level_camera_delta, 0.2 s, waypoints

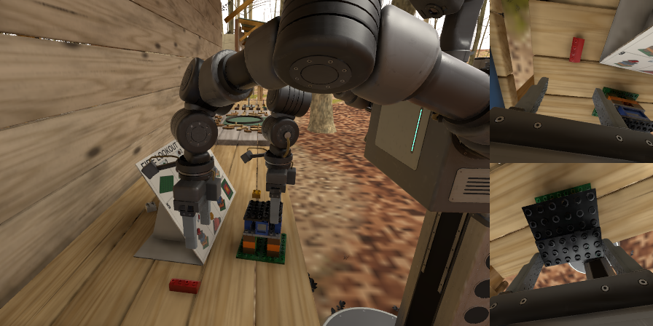R 86 351 623, 1 100 0, 18 0 98, 95. L -90 314 466, 0 100 0, 18 0 98, 73. Base. Camera 1237, 0 34 94, 100 -1 0

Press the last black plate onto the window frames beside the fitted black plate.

R500505498500499501490 L500500500500498500500 B500500499
